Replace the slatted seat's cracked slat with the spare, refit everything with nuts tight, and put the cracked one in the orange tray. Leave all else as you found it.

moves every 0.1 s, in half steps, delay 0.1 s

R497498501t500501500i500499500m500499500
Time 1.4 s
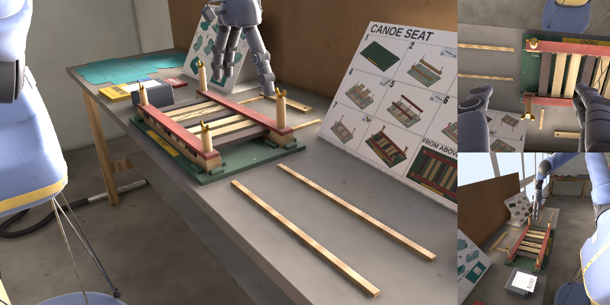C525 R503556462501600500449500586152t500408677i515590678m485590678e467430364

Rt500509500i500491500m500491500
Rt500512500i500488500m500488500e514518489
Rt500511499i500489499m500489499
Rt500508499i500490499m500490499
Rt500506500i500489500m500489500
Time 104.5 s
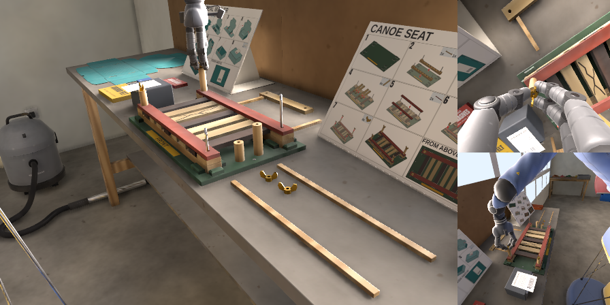C525 R473567560500600500507500400003t500483676i515510678m485508677e451427461

R498496499500390500500
R498496499500390500500e447476527
R497496501500392500500
R497496501502394501500e460488522
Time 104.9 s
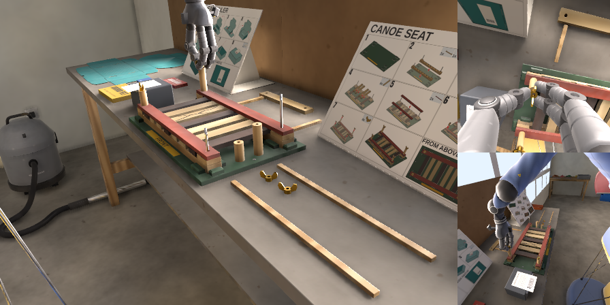C525 R473567560500600500569500428003t500483676i515510678m485508677e443423464

R498496499502396501500e484498511
R498496499502400501500e500504504
R498496499500400500500e506506502
R498496499500400500500e505508504
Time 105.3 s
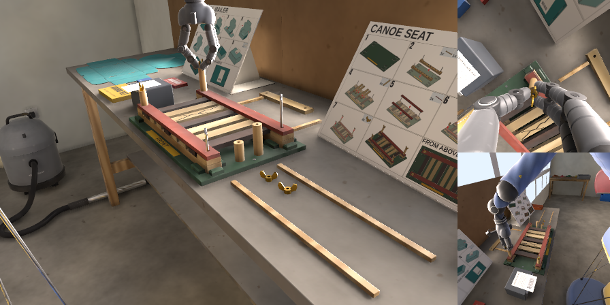C525 R473567560500600500600500494003t500483676i515510678m485508677e437420466

R498496499500400500500e503506503
R498496499502416501500e503506503
R498496499500450500500
Rt500516493m500492496
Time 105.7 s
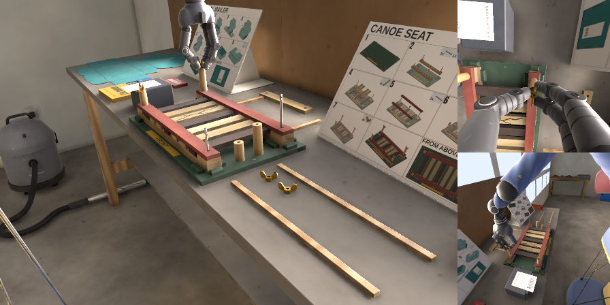C525 R473567560500600500583500557003t500483676i515510678m485508677e437420466

hold
Rt500512495i500486493m500494497
Rt500507498i500492497m500497499e514508497
Rt500501500i500498500m500499500
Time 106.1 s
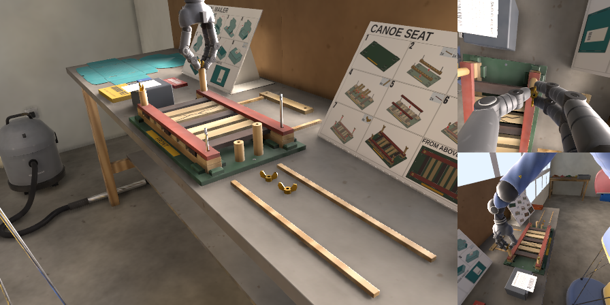C525 R473567560500600499582500557003t500483676i515510678m485508677e436420467

Rt500499500i500501500m500501500e522512494
R498498499t500498500i500502500m500502500
Rt500497499i500503499m500503499e519514495
Rt500494499i500508499m500509500
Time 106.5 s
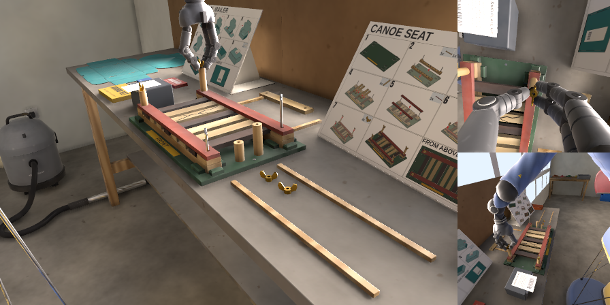C525 R473567560500600500582500557009t500480676i515512679m485510677e440421465

R497498501500516500500t500485500i500518499m500518501
R497498501500558500500i500518500m500519501
R497498501501592498500t500493500
R498498499501608498500t500498500
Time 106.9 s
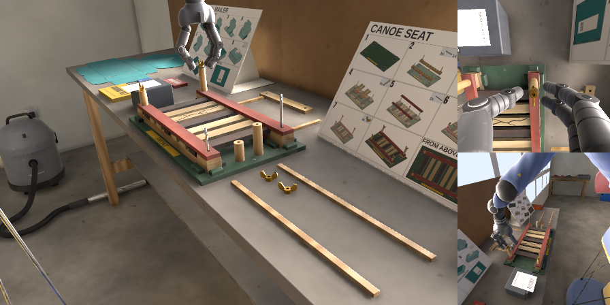C525 R473567560500600500594500533039t500467676i515529678m485528678e443423464

R498498499500606500500
R496498498498598499500e540532493
R496498500498592499500e527524498
R495498502498594499500
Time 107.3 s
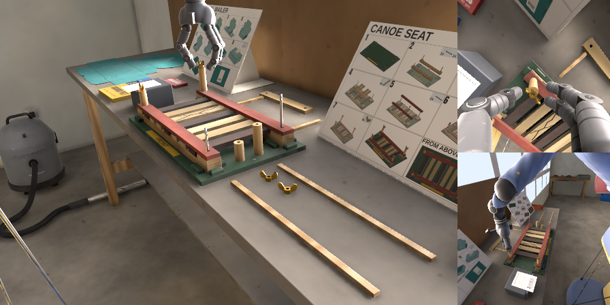C525 R473567560500600500592500461043t500466676i515532678m485532678e453429459

R497498501500602500500
R498498499500608500500
R499498502498608499500
R497498501498608499500e533542499
